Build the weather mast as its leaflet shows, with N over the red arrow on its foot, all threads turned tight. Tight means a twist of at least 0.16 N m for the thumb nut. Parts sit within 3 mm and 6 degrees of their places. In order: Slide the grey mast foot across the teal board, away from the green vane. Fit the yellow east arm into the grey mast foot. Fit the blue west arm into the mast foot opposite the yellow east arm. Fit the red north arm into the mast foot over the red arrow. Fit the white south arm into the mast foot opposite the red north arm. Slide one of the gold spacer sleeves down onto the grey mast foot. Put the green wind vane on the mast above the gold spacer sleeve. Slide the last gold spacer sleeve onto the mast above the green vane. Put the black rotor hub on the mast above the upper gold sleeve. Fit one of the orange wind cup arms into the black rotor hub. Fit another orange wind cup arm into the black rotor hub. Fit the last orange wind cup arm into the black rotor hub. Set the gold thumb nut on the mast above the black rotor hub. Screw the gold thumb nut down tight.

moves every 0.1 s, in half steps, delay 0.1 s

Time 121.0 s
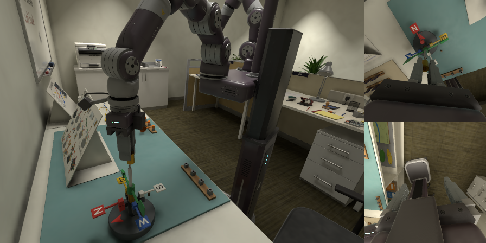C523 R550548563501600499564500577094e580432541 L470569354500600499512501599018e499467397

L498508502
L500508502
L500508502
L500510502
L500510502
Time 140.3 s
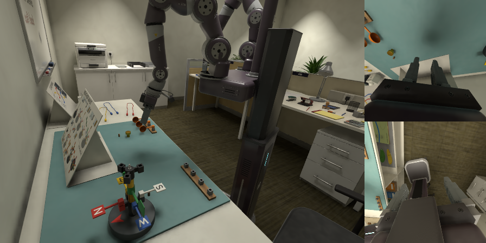C523 R550548563501600500564500577094e580432541 L462586450468594495496493400032e481461451

L483518588472604515500
L487518590470604515503
L491520589466604514500
L493518589462604515500
L499520587457600512500
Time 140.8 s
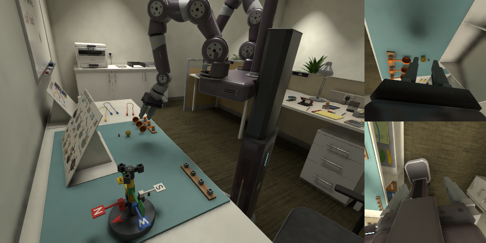C523 R550548563501600500564500577094e580432541 L458591474456590505421464451035e479469470

L504520582453598508500
L514520577448594503500
L523522571443588498500
L528520566438584493500
L533520559435578489500
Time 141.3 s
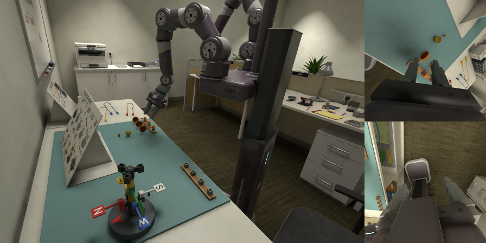C523 R550548563501600500564500577094e580432541 L461597495457590499419462545035e484475494

L531526551439570486500
L526536542445562487500
L512542522466540490500
L501540504485516497500
L495524497
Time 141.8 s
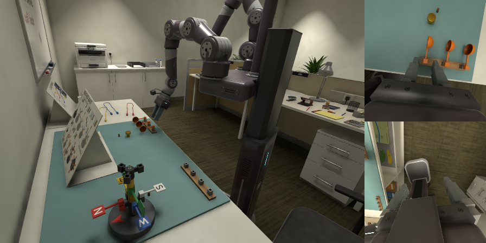C523 R550548563501600499564500577094e581432541 L467607506461590479453500588035e492486515

L499506496500502500500
L500498498
hold
hold
hold
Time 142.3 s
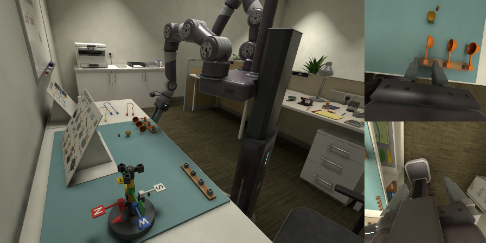C523 R550548563501600499564500577094e581432541 L467608506461590479454500589035e491488516

hold
L502498498
L501498496
L501498496
hold
L502498498
hold
L502500498
L498514500500496502500
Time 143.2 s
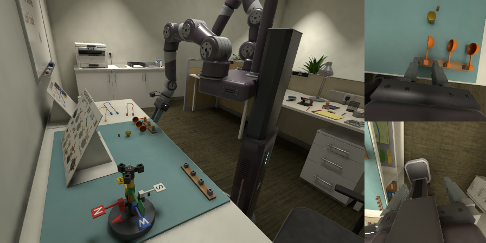C523 R550548563501600499564500577094e580432541 L467608506461590479454500589035e491487515

L494528501500494502500
L492534499
L492530499502498500500
L493524497502498502500
L497520496
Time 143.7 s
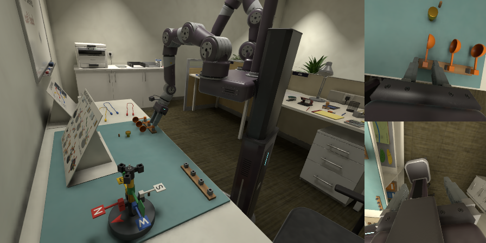C523 R550548563501600499564500577094e581432541 L465615506461589478451500587035e490494516

L499512496500500500500
hold
L502498500
hold
L502498500500500500475
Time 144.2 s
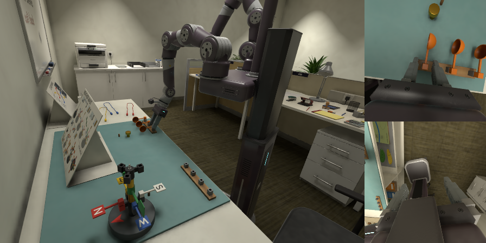C523 R550548563501600499564500577094e581432541 L464618506461589478450499587035e489497516

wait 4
L502498498500500500496
hold
hold
L500472498
L499446494502500500500
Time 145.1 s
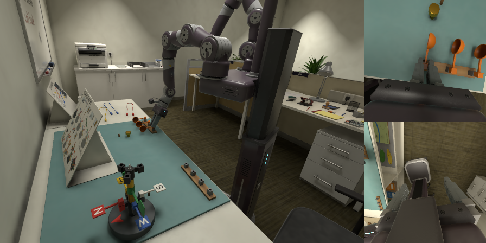C523 R550548563501600499564500577094e581432541 L464618506461589478450500587014e489497516

L500428478508496497500
L502426453512492490500
L502434420521486482500
L504448394531480478500
L505454379535476480500
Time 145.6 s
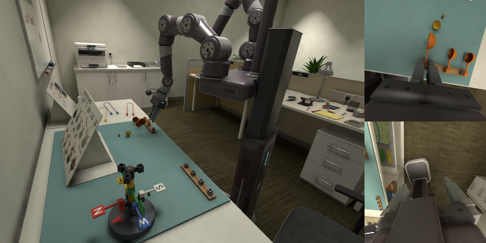C523 R550548563501600499564500577094e580432541 L464601497468593485446495584014e484478503

L507454377533476482500
L505456377529476489500
L502456376521476494500
L500458376514474500500
L498458374507474503500
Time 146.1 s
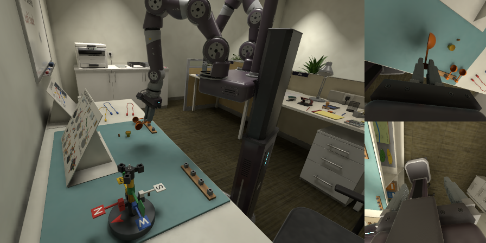C523 R550548563501600499564500577094e580432541 L464589464481598508428481567014e478464459

L495460369499472504500
L495460367490472504500
L496460365486472502500
L496462365482472501500
L496462363481472497500
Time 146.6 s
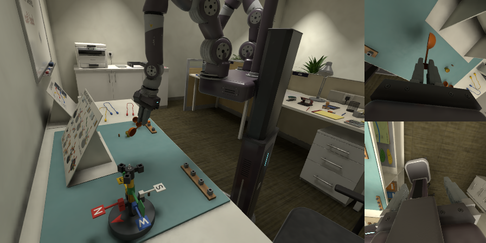C523 R550548563501600499564500577094e580432541 L464578426476597500413479545014e489454430

L496462361481472495500
L494462361479472496500
Re498500500 L495462359477470494500e559522500
L499460358476470492500
L499462358474470492500
